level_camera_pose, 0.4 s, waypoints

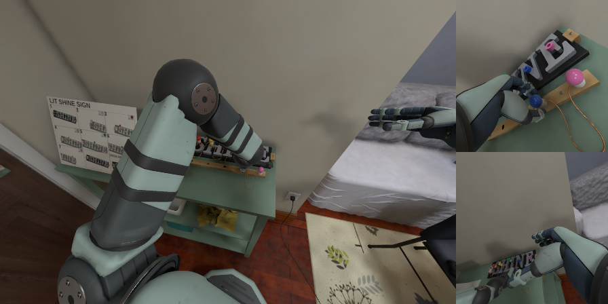R 303 173 253, -86 31 42, 50 26 83, 81, tips 13 -10 103, 18 89 104, 3 90 105, -11 90 102. L 61 519 410, -1 100 -1, 4 -1 -100, 30, tips 13 -18 104, 20 -61 105, 5 -62 105, -8 -34 55. Base. Camera 557, 0 72 69, 100 0 0
R576543313414531542550526583081t500500500i500500500m500500500r500500500 L515630352499600499504499400030t500500500i500500500m500500500r500500500 B500500500

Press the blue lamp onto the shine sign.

L515630352499600499505499400021t500498500i500503499m500503499r500500499
